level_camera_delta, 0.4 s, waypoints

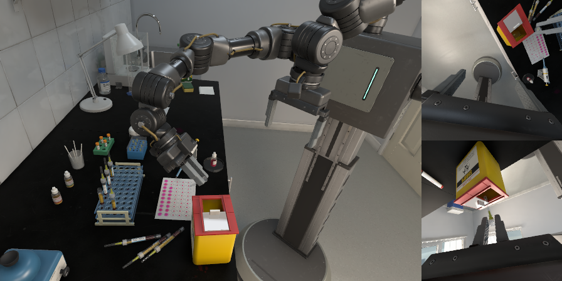R 16 475 528, 70 65 -29, 37 2 93, 15. L 221 316 541, 0 100 0, -71 0 70, 110. Camera 705, 5 55 83, 100 -9 0

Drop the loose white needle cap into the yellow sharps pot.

R537527482499513478497 L500500500500500500500
